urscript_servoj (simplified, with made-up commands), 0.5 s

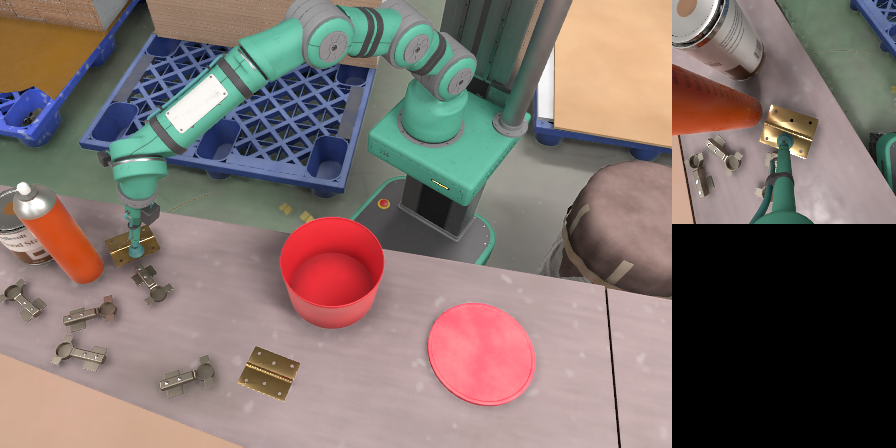R joints 20 45 11 57 -26 58 -127, 782 -301 895, 22 -22 -95, -97 -15 -19, 0. Torso joints 539. Camera 981 400 1868, -45 -34 -82, -61 79 1
servoj([0.3439, 0.7929, 0.1985, 0.9995, -0.4468, 1.0125, -2.2214])
rq_move(255)
set_torso([0.539])

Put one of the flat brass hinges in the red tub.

servoj([0.3388, 0.6004, 0.1862, 1.1146, -0.3683, 1.0662, -2.3235])
